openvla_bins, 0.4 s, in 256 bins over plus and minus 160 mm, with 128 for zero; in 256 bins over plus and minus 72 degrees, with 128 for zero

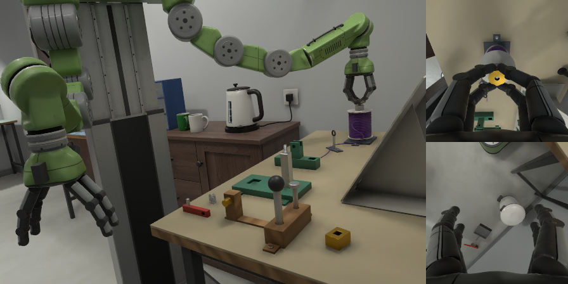R -256 155 568, 12 97 22, 99 -12 -4, 126, tips 18 -74 147, 18 74 147, -18 74 147, -18 -74 147. L 528 -150 1149, 12 97 22, 74 6 -67, 0, tips 19 7 145, 18 -9 145, -18 -6 144, -18 8 145. Base. Camera 322, -12 -97 -22

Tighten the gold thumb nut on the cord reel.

128 128 128 128 128 128 255 128 128 128 128 128 128 128 128 128 128 128 128 128 128 128 127 125 127 0 128 132 130 128 123 130 128 123 131 128 132 130 128 128 128
